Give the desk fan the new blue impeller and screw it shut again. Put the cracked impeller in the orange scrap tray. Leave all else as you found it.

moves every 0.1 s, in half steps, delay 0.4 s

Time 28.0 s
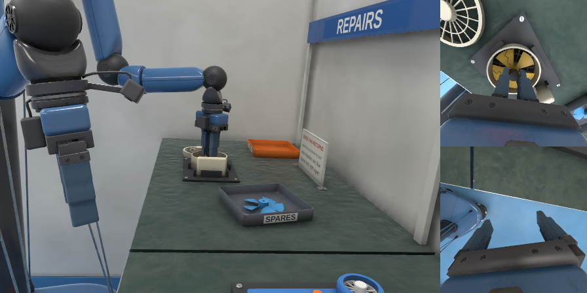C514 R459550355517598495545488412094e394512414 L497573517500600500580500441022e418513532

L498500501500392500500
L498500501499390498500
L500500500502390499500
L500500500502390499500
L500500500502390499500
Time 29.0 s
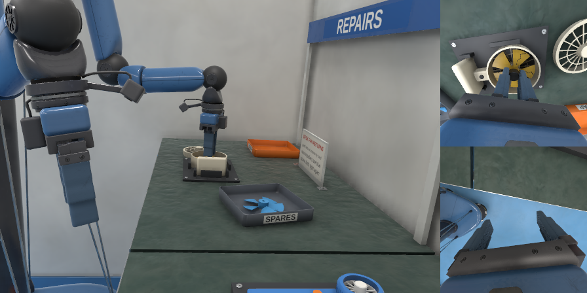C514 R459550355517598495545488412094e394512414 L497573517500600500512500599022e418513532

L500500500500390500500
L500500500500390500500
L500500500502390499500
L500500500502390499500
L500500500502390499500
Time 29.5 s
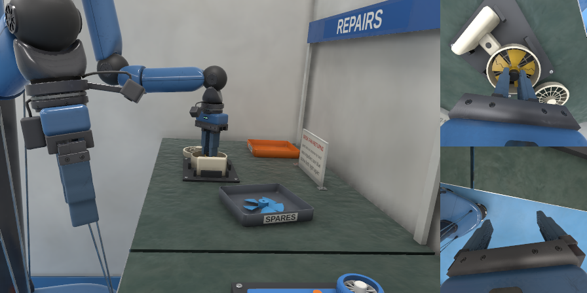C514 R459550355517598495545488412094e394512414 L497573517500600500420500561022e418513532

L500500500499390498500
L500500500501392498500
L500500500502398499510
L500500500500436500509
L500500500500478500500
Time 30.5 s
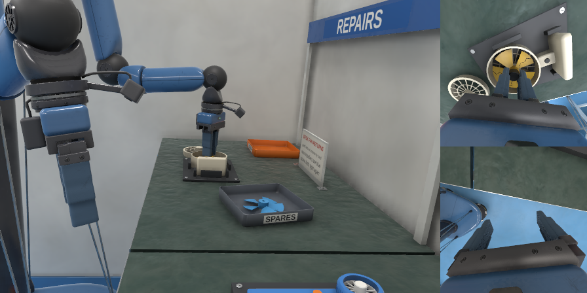C514 R459550355517598495545488411094e394512414 L496573517500600500454500411022e418513532

L500500500500546500500
L500500500500594500500
L500500500500610500500
L500498500500608500500
L500498500498608501500
L500500500498610501500
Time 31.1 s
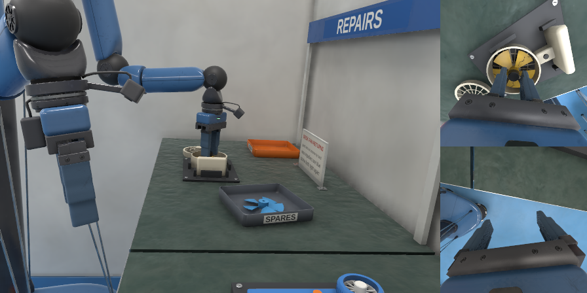C514 R459550355517598495545488412094e394512414 L497573517500600500434500425031e418513532

L500500500500610500500
L500500500500610500500
L500500500500610500500
L500500500500608500500
L498498501500608500500
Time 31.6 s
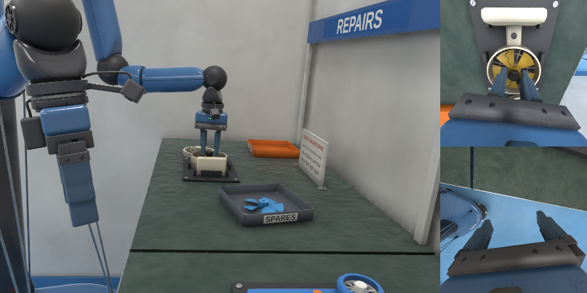C514 R459550355517598495545488412094e394512414 L497573517500600500402500519031e418513532

L498498501501610502500
L500500500501610502500
L502500499498610501500
L500500500498610501500
L500500500500608500500
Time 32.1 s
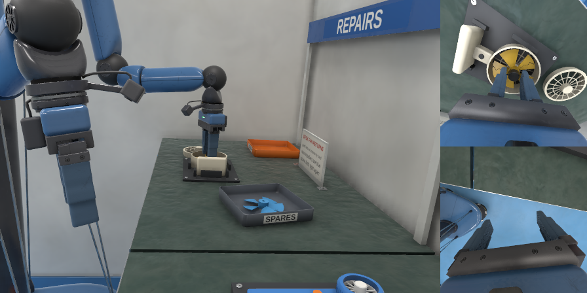C514 R459550355517598495545488412094e394512414 L496573517500600500467500594031e418513532

L498500501500608500500
L498498501500610500500
L500498500500610500500
L500500500500610500500
L500500500500608500500
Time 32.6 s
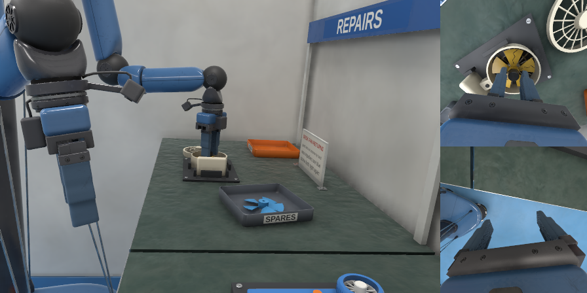C514 R459550355517598495545488412094e394512414 L497573517500600500565500576031e418513532

L500500500500610500500
L500500500500610500500
L500500500500602500500
L500498500500562500500
L500498500500522500500
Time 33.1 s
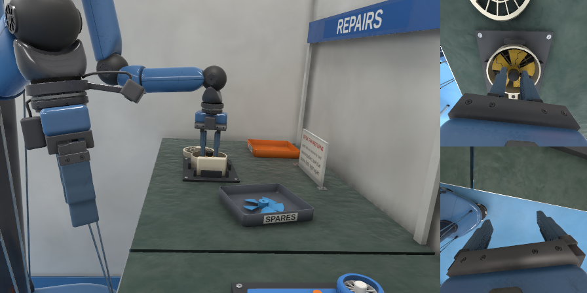C514 R459550355517598495545488412094e394512414 L497573517500600500598500482031e418513532

hold
L500500500500500500470
hold
hold
hold
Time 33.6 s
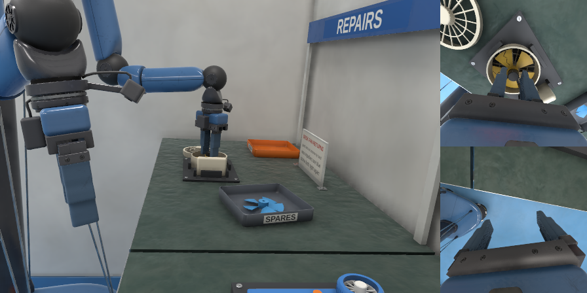C514 R459550355517598495545488412094e394512414 L497573517500600500571500430031e418513532

hold
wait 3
L498500501500454500500
L498500501500406500500
L500500500500390500500
L500500500500390500500
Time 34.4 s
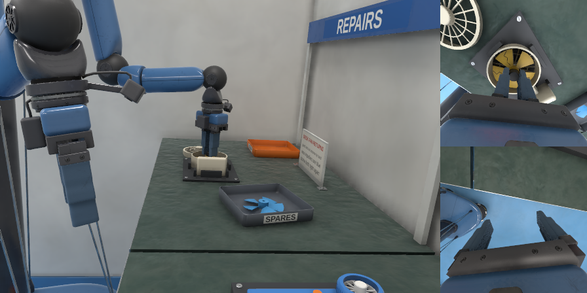C514 R459550355517598495545488412094e394512414 L497573517500600500571500430021e418513532

L500500500500392500500
L500500500500390500500
L500500500502390499500
L500500500502390499500
L500500500500390500500
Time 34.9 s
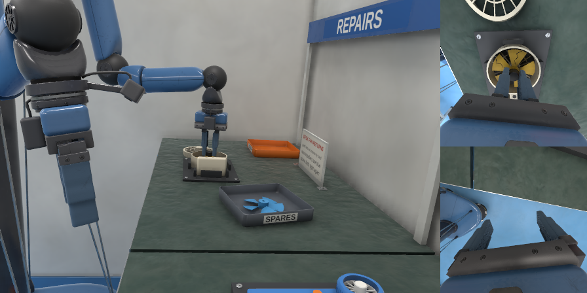C514 R459550355517598495545488412094e394512414 L497573517500600500600500499021e418513532

L500500500500390500500
L500500500502390499500
L500500500502390499500
L500500500502392499500
L500500500502390499500
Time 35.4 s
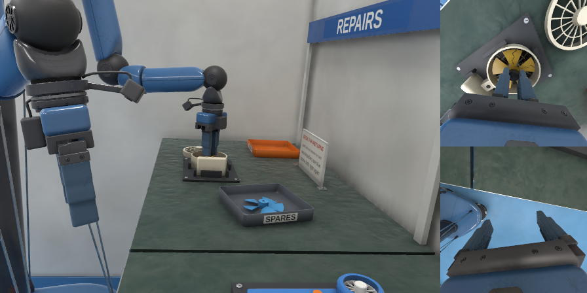C514 R459550355517598495545488412094e394512414 L497573517500600500551500586021e418513532

L500500500502390499500
L500500500502392499500
L500500500502392499500
L500500500502390499500
L500500500500390500500
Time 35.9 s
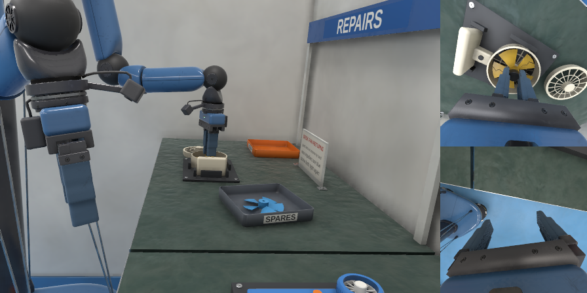C514 R459550355517598495545488412094e394512414 L497573517500600500451500587021e418513532

L500500500500390500500
L500500500500390500500
L500500500500390500500
L500500500500390500500
L500500500502398499510
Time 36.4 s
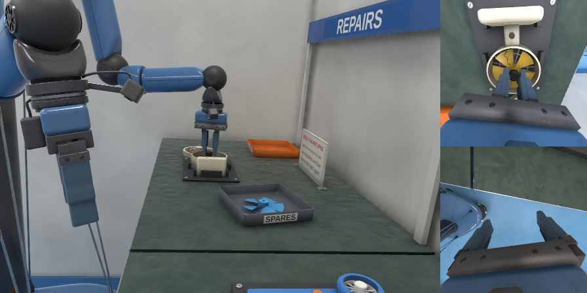C514 R459550355517598495545488412094e394512414 L497573517500600500400500503021e418513532

L500500500502438499509
L500500500500478500500
hold
hold
hold
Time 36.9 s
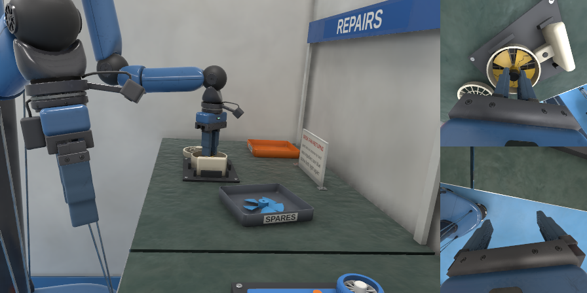C514 R459550355517598495545488411094e394512414 L497573517500600500446500416021e418513532

L500498500500548500500
L500500500500594500500
L500500500500608500500
L500500500500608500500
L500498500500608500500
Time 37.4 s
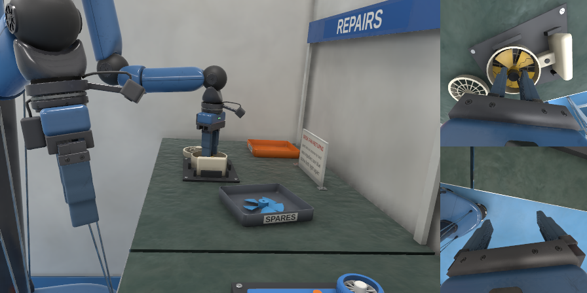C514 R459550355517598495545488412094e394512414 L497573517500600500450500413030e418513532

L498500501500610500500
L498500501499610502500
L500500500499610502500
L502498499500610500500
L500500500500610500500
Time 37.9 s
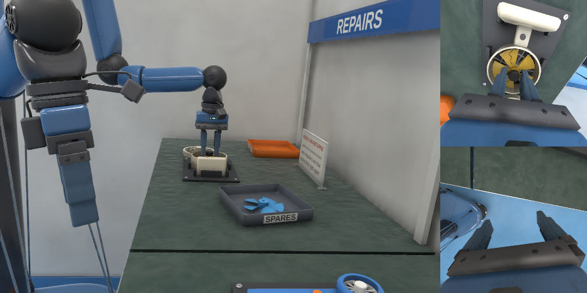C514 R459550355517598495545488412094e394512414 L497573517500600500400500498030e418513532

L498500501500610500500
L500500500500608500500
L500498500500608500500
L500498500498610501500
L500500500499610502500
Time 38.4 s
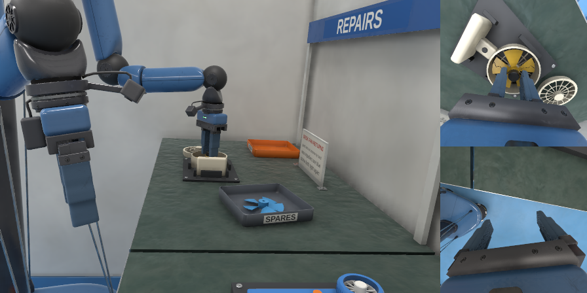C514 R459550355517598495545488412094e394512414 L497573517500600500448500586030e418513532

L500500500500610500500
L500500500500610500500
L498500501500610500500
L500498500500610500500
L500500500500610500500
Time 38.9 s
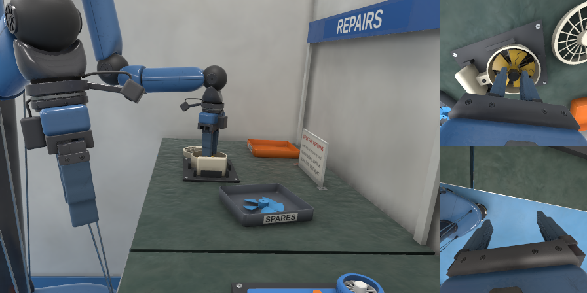C514 R459550355517598495545488412094e394512414 L497573517500600500547500588030e418513532

L500500500500610500500
L500500500500610500500
L500498500500608500500
L500498500500600500500
L498500501500564500500
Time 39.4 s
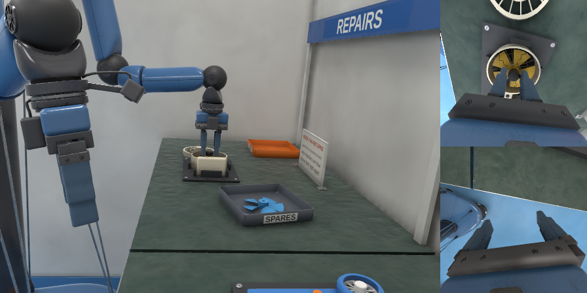C514 R459550355517598495545488412094e394512414 L497573517500600500600500503030e418513532

hold
hold
L500498500500500500470
hold
hold
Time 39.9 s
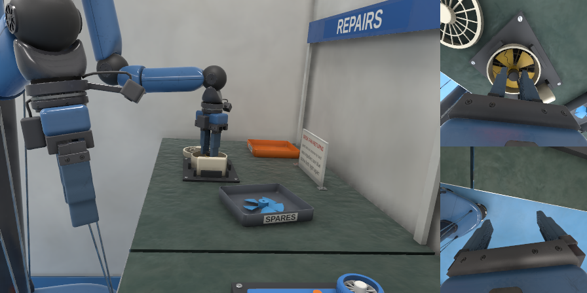C514 R459550355517598495545488412094e394512414 L496573517500600500572500430030e418513532

L500500500
hold
hold
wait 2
L500500500500454500500
L500500500500408500500
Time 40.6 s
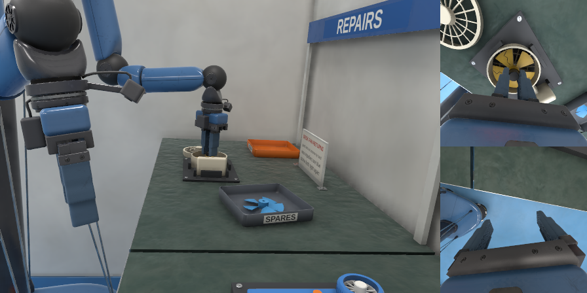C514 R459550355517598495545488412094e394512414 L496573517500600500571500430021e418513532

L500500500500392500500
L500500500500390500500
L500500500500390500500
L500500500500390500500
L500500500502390499500
L500500500502390499500
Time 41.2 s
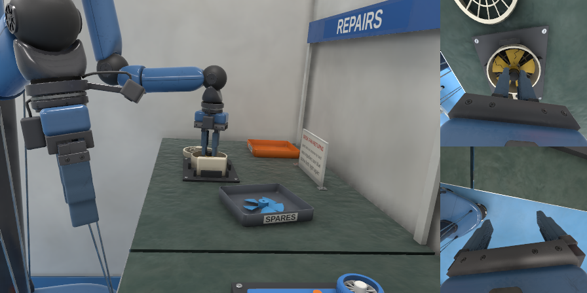C514 R459550355517598495545488412094e394512414 L497573517500600500599500488021e418513532

L500500500500390500500
L500500500499390498500
L500500500500392500500
L500500500500390500500
L500500500502390499500
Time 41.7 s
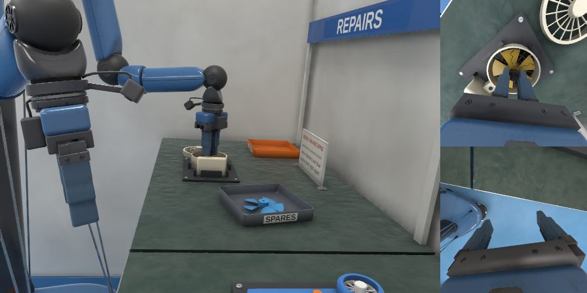C514 R459550355517598495545488412094e394512414 L497573517500600500560500580021e418513532

L500500500502390499500
L500500500502390499500
L500500500500390500500
L500500500500390500500
L500500500502392499500
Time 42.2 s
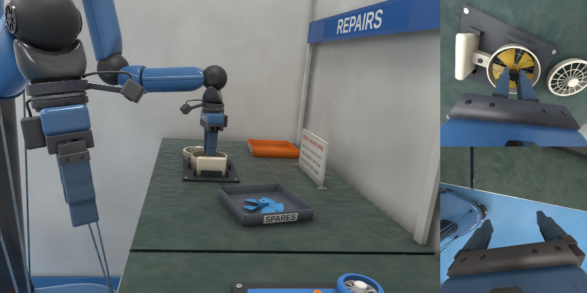C514 R459550355517598495545488412094e394512414 L497573517500600500461500592021e418513532

L500500500502390499500
L500500500500390500500
L500500500500392500500
L500500500502392499500
L500500500502390499500
